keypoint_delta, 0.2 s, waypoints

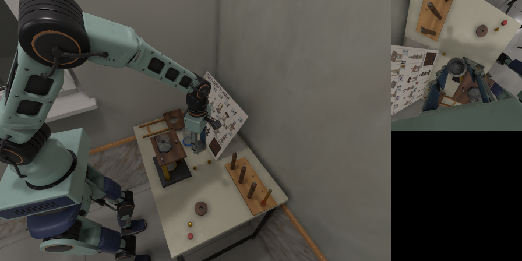R -10 625 487, 1 100 0, -44 1 -90, 54. Base. Camera 874, -3 74 67, 100 4 0

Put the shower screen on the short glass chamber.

R444471514494501492502500509
